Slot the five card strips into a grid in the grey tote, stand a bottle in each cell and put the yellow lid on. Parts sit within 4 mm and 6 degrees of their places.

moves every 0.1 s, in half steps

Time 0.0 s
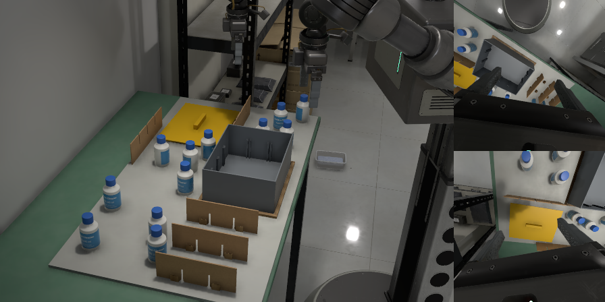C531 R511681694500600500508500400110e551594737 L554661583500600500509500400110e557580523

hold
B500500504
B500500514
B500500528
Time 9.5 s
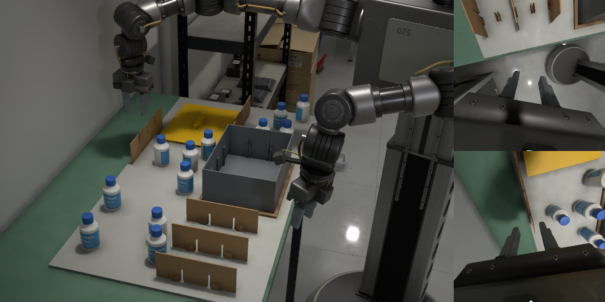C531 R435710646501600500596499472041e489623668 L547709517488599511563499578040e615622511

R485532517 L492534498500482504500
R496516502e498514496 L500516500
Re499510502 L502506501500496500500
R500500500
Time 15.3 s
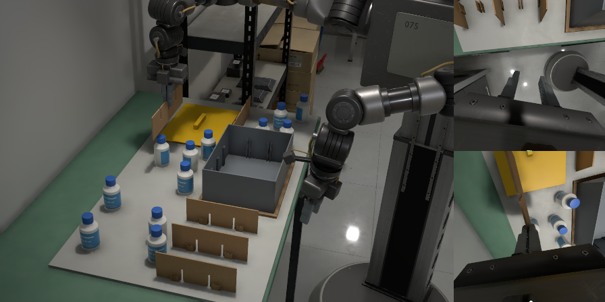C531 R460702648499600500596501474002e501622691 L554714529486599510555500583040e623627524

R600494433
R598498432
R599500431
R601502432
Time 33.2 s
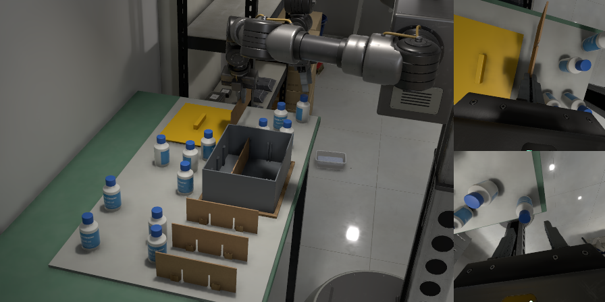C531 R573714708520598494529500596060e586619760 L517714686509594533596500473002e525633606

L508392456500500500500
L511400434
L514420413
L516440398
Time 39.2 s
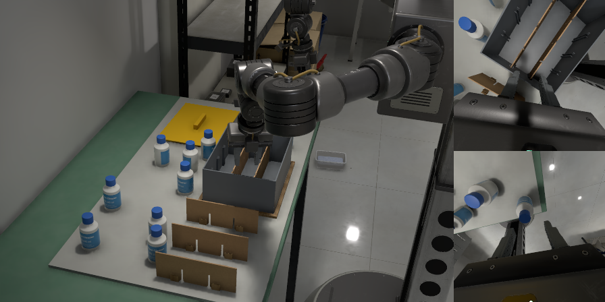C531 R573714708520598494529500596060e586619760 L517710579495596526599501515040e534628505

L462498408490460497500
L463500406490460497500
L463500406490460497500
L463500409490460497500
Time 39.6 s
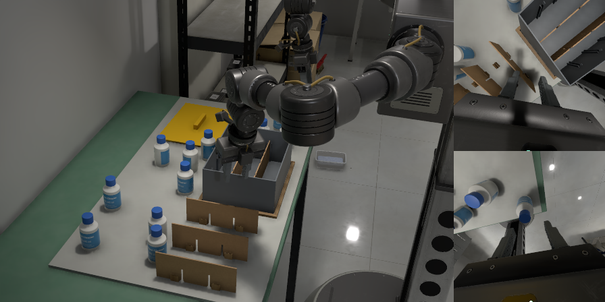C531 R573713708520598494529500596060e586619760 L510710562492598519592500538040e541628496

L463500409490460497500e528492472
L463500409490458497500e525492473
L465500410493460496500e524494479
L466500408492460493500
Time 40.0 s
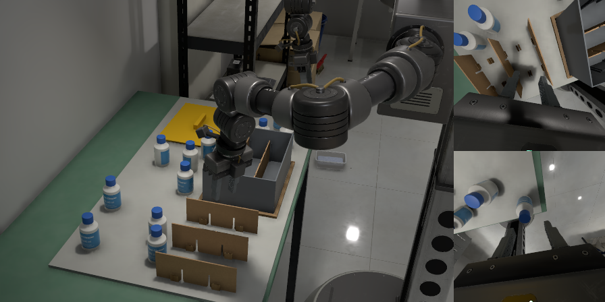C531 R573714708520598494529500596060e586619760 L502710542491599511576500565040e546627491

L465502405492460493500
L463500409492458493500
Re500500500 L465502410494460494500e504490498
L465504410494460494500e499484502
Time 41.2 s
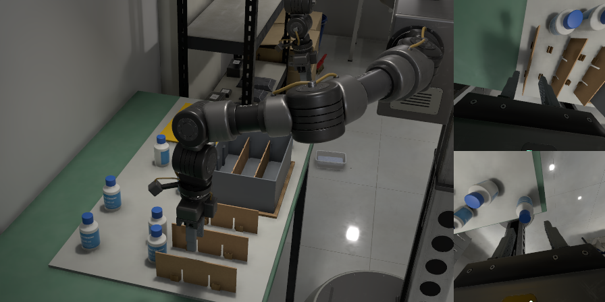C531 R573713708520598494529500596060e586619760 L488714504500600500526500596040e544625493

L500500500
hold
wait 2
L501500503
hold
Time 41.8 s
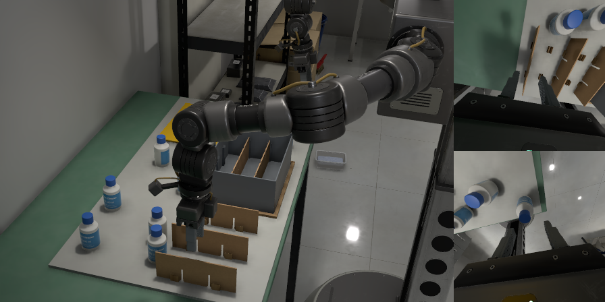C531 R573713708520598494529500596060e586619760 L488714504499600500527500596040e544625493

L499500502
hold
hold
hold
L500510500500500500485
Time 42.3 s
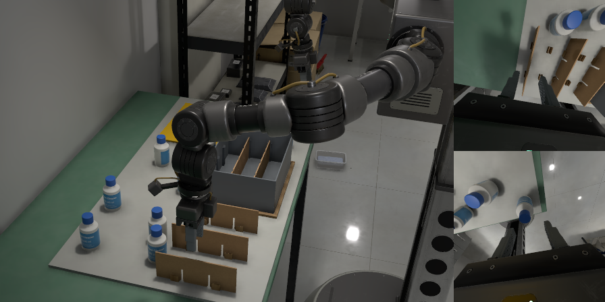C531 R573714708520598494529500596060e586619760 L488714504499600500527500596040e544625493

L500526500
L500548500
L500562500501500498500
L500562500
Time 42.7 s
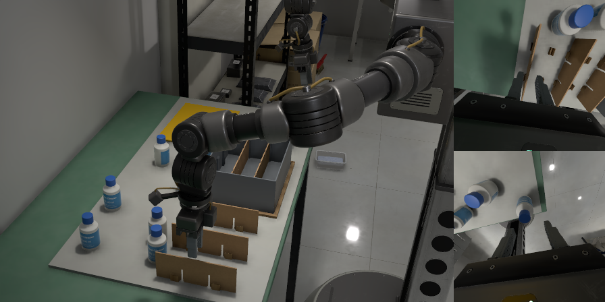C531 R573713708520598494529500596060e586619760 L488720504500600500527500596025e543629495

L500552500
L502538501
L502524501
L500514500
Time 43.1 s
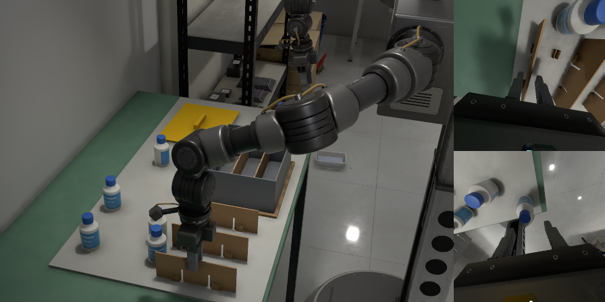C531 R573713708520598494529500596060e586619760 L488731504501600500527499596025e541633496

L500508500499500502475
L500506500
hold
hold
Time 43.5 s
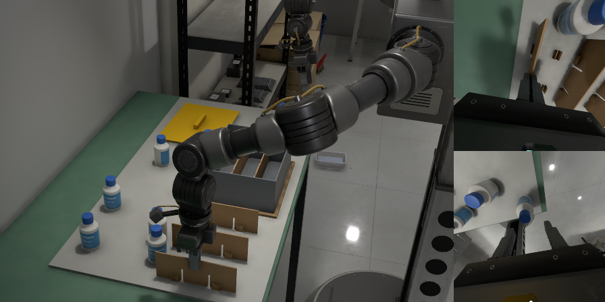C531 R573714708520598494529500596060e586619760 L488732504500600500526500596002e541633496

hold
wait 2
L502488501
L502472501
L502448501
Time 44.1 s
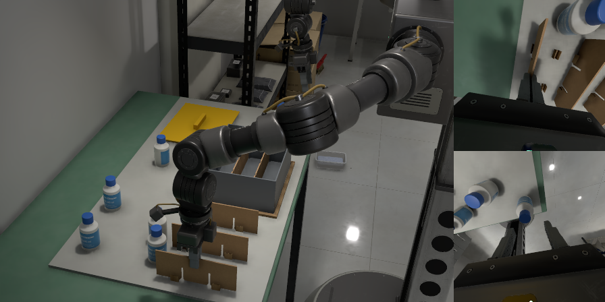C531 R573714708520598494529500596060e586619760 L488730504500600500526500596002e542632495

L501430503
L505410515
L509400528e512450491
L516402551e504446500
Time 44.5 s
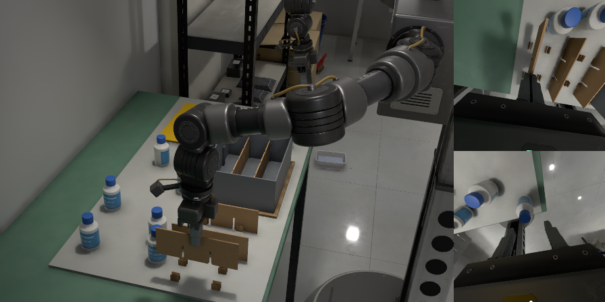C531 R573713708520598494529500596060e586619760 L488713507499600500527500596002e545625493

L524414570e501444505
L530436590e496452511
L533454601e489456519
L536472607e478464529
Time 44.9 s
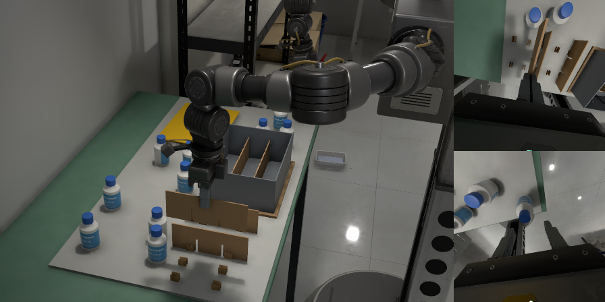C531 R573713708520598494529500596060e586619760 L493700520499600500527501596002e545615494

L537486610e473472533
L537494615
L537500615
L537500615
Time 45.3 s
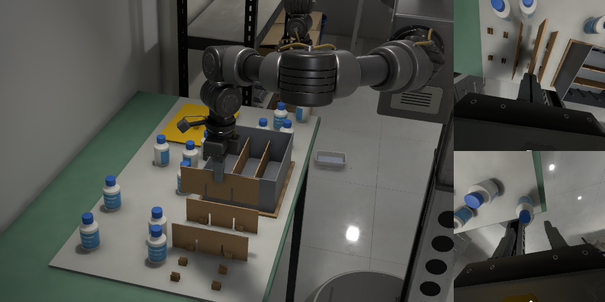C531 R573714708520598494529500596060e586619760 L501697545499600500527501596002e539611501

L538500613501498498500
L538502613e454486570
L538502613501500498500e454482578
L536502612
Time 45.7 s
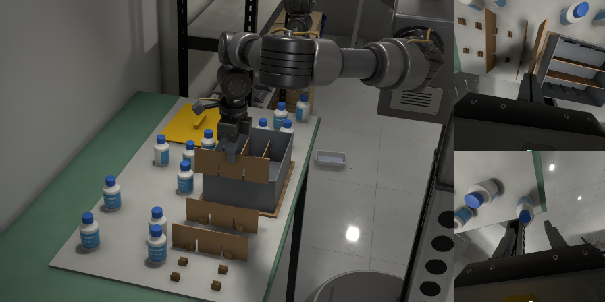C531 R573714708520598494529500596060e586619760 L508698567500600499526501597002e530608515

L536504612
L535508606
L532512595
L524516570
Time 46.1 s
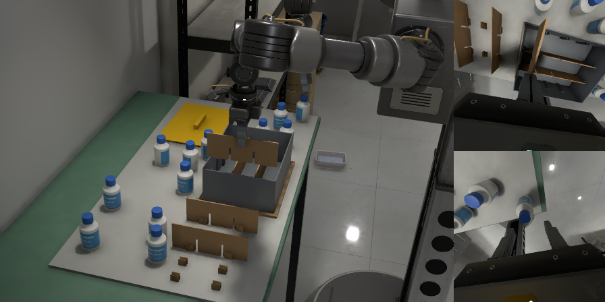C531 R573714708520598494529500596060e586619760 L515699588500600499526501597002e522608532

L516516544
L507510520
hold
hold
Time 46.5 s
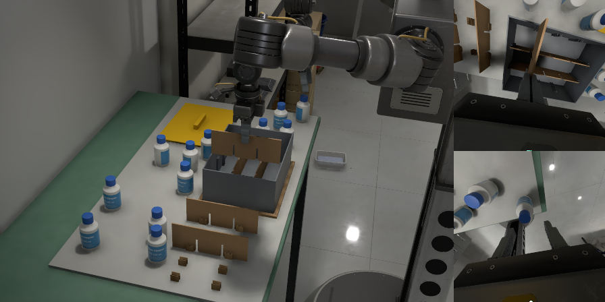C531 R573714708520598494529500596060e586619760 L517701594500600500526500597002e520609538

hold
hold
hold
hold
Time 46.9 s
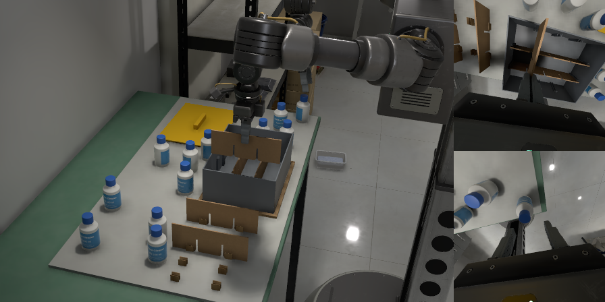C531 R573714708520598494529500596060e586619760 L517701594500600500526500597002e520609538

L501500498
hold
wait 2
L500504500499500495500
L500506500497498489500
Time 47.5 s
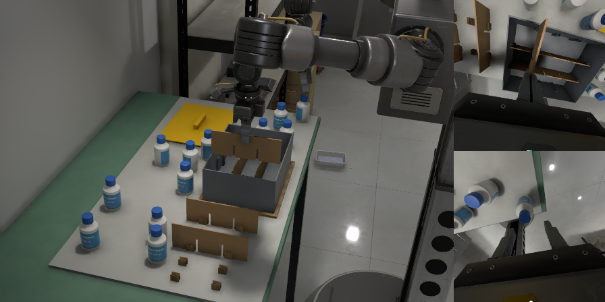C531 R573714708520598494529500596060e586619760 L517701594501600500526500597002e520609538

L500512500
L499514502500500496500
L496512502
L493508500
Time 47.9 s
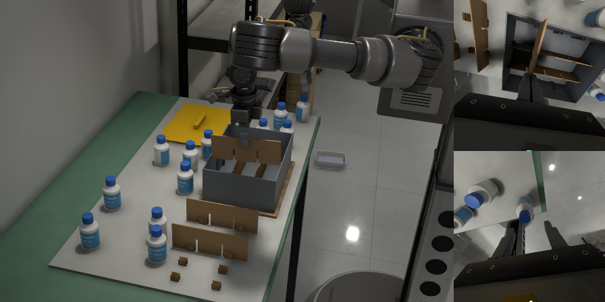C531 R573714708520598494529500596060e586619760 L517704594506600499526499597002e519611539

L496510500
L498516499499500502500e498504508
L502522501501500505500
L504528500502500508500
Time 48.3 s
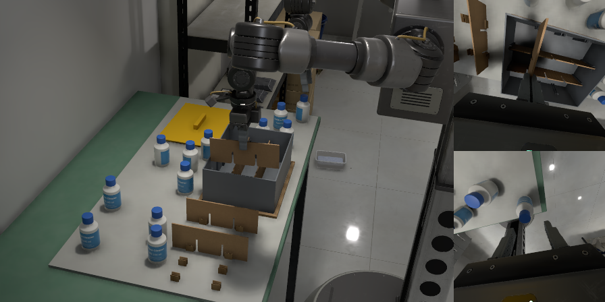C531 R573713708520598494529500596060e586619760 L516707594504600499526500597002e519612539

L508540498502500508500
L506552497502500508500
L503564499
L500570500
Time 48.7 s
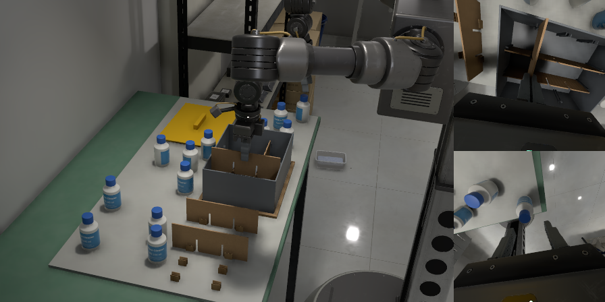C531 R573713708520598494529500596060e586619760 L517717594499600500526500597002e518620539

L500568500
L500560500
L500546500e497528512
L500532500
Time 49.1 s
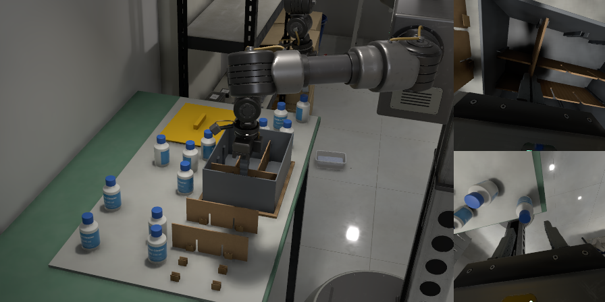C531 R573714708520598494529500596060e586619760 L517729594500600500526500597002e517628541

L500518500
L502510501500500500515
L500504500
L500506500
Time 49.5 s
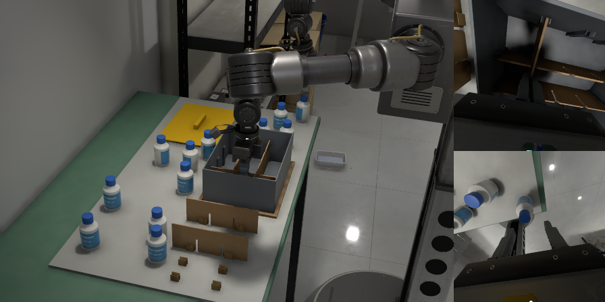C531 R573714708520598494529500596060e586619760 L517731594500600500526500597012e516630542

hold
hold
hold
hold
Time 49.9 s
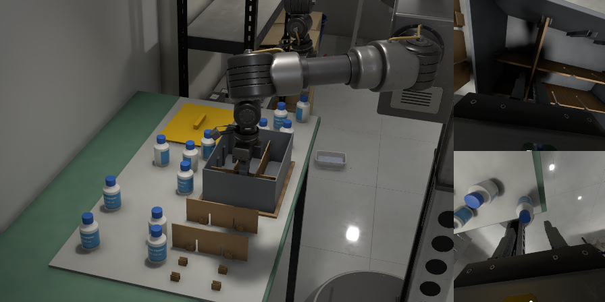C531 R573713708520598494529500596060e586619760 L517732594499600500526500597017e516630542

hold
hold
L500484500
L501466498
L500436496
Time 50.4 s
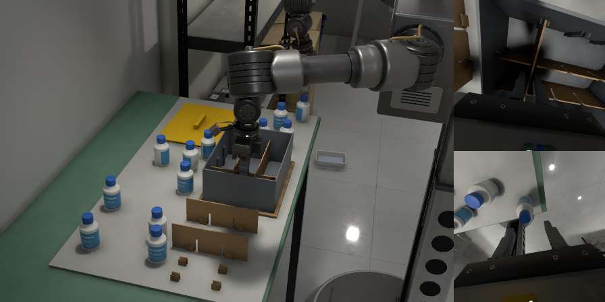C531 R573714708520598494529500596060e586619760 L517728593499600500526500597017e517628541

L496414486500500500523
L486406464
L478414438
L470436413
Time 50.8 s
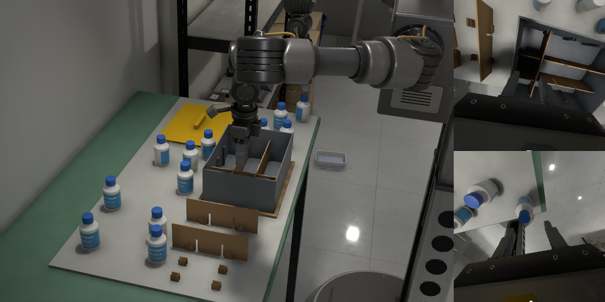C531 R573714709520598494529500596060e586619760 L514710585499600501526500597040e520617532

L467456399e544468410
L463476390
L461486389
L460494386498500499500
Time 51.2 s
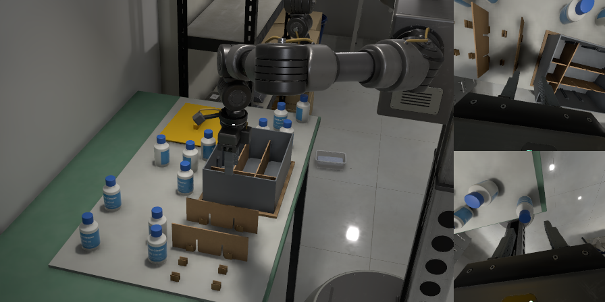C531 R573713708520598494529500596060e586619760 L507705564500600501526499597040e529613514

L460500386
L460506386e541510443
L462512392e536506454
L463522397
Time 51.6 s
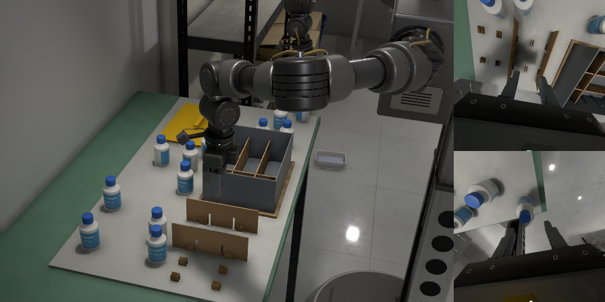C531 R573714708520598494529500596060e586619760 L500706544500600501526499597040e537615502

L468532412
L478536438498502499500
L489534468
L494520490
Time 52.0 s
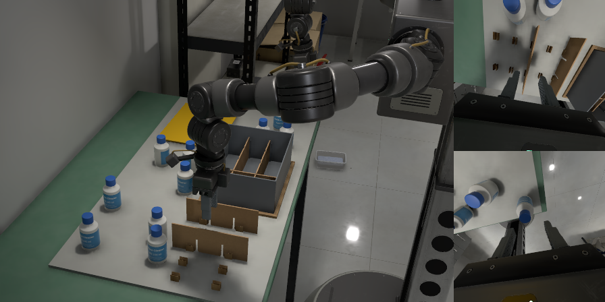C531 R573713708520598494529500596060e586619760 L495714531501600500527499596040e540619499

L498508499499500502500
hold
hold
hold
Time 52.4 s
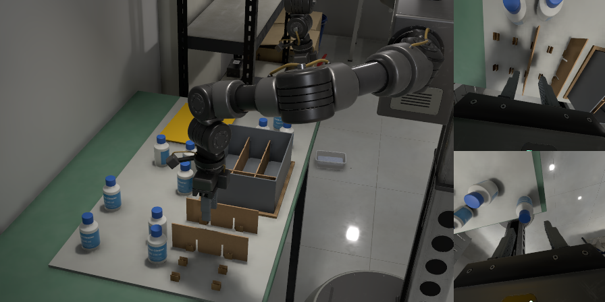C531 R573713708520598494529500596060e586619760 L495714531500600500527500596040e539619499

L500512500500500500485
L502526501
L502546501e496532500
L500560500501498503500
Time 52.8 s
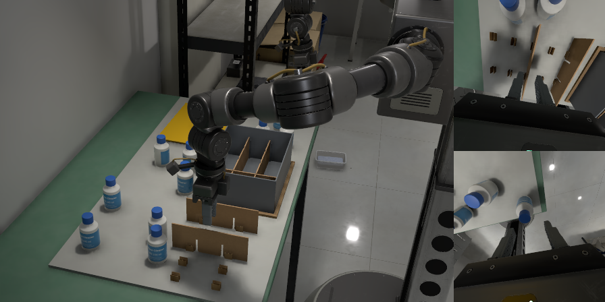C531 R573714708520598494529500596060e586619760 L495720531500600500527500596025e539622499

L501564498
L501554498
L500538500500500500500
L499524502
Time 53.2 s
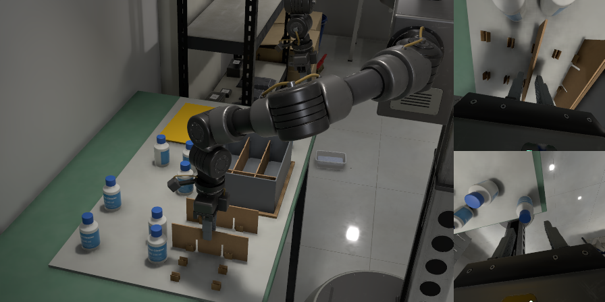C531 R573713708520598494529500596060e586619760 L495730531500600500526500597025e537628500

L501514503
L500508500500500500475
L501504498
L501502498
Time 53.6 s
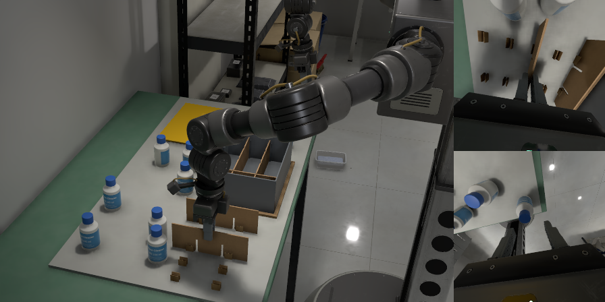C531 R573714708520598494529500596060e586619760 L495732531500600500526500597003e537629501

L502502501
hold
hold
L500502500
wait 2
